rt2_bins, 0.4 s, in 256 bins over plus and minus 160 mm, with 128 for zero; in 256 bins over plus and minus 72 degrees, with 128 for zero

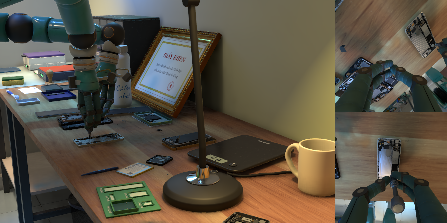R 511 -81 60, 1 0 -100, 11 -99 0, 4, tips 0 -10 145, 12 9 146, -12 13 145. L 580 46 55, -29 -12 -95, -70 -65 29, 0, tips 0 6 145, 12 -4 146, -12 -3 146. Base. Camera 172 -1256 391, 43 87 -25, 90 -45 -2

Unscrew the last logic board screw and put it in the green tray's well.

0 128 128 126 128 128 128 255 128 128 128 128 128 128 128 128 128 128 128 128 128 128 128 255 128 128 128 128 128 128 128 128 128 128 128 128
